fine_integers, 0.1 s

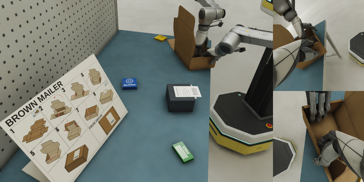R 511 -33 883, -48 -29 -83, 71 43 -56, 45, tips 14 20 134, 25 81 135, 6 81 135, -11 82 131. L 560 156 884, 0 -2 -100, 7 100 -2, 22, tips 25 -81 121, 32 -117 129, 6 -122 138, -19 -115 131. Base. Camera 1214 1032 1540, -19 -75 -63, -97 24 0
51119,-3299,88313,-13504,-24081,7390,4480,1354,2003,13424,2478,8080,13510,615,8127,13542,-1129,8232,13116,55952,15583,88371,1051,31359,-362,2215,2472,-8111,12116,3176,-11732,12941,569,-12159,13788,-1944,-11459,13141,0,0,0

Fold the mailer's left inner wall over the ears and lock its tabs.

50946,-3433,87472,-13416,-23937,7528,6271,1350,2078,13425,2778,10780,13410,815,9127,13742,-1126,8219,13129,56027,15394,88352,1062,31365,-389,509,2783,-9567,10997,3078,-11444,13031,600,-12221,13793,-1952,-11515,13147,3,-16,-3
